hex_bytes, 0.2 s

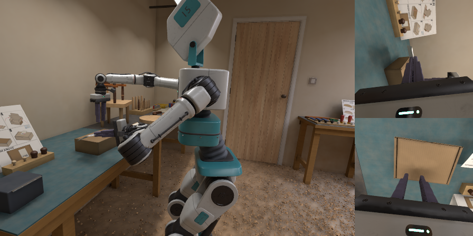R -476 272 1176, -3 100 1, -33 0 -95, 36. L -398 292 935, -95 17 26, -17 -98 5, 0. Base. Camera 434, 1 20 98, 100 -5 0

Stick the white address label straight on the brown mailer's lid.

800800800800800800B8B5998338878557D27FCFF8800800800
